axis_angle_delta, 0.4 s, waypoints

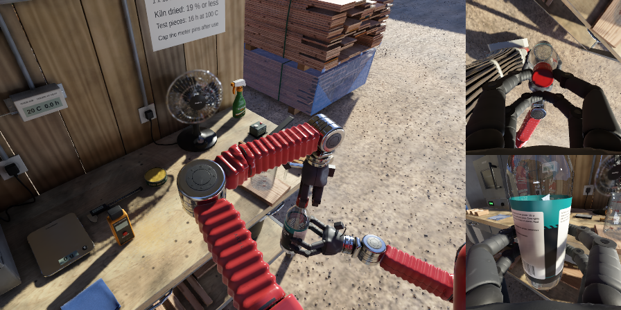R 491 164 1006, 24 97 0, 97 -24 -1, 64, tips 19 -42 146, 18 39 146, -18 39 146, -18 -41 146. L 490 149 1173, -1 0 -100, 99 -17 -1, 26, tips 20 20 146, 18 -23 146, -18 -6 141, -18 4 141. Camera -101 345 1822, 77 3 -64, 5 -100 0

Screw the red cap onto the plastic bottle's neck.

right position: -0.1 0.0 0.0; rotation: -0.25 -0.55 0.80 0.7; gripper: 5.0; thumb: 0.0 1.7 -0.3; index: 0.0 -2.9 -0.7; middle: 0.0 -3.0 -0.7; ring: 0.0 3.2 -0.7
left position: -0.3 0.0 0.0; rotation: 0.03 -0.04 -1.00 8.0; gripper: 0.8; thumb: -0.1 -2.6 -1.3; index: 0.0 3.9 -2.0; middle: 0.0 2.0 -1.2; ring: 0.0 -1.9 -1.2
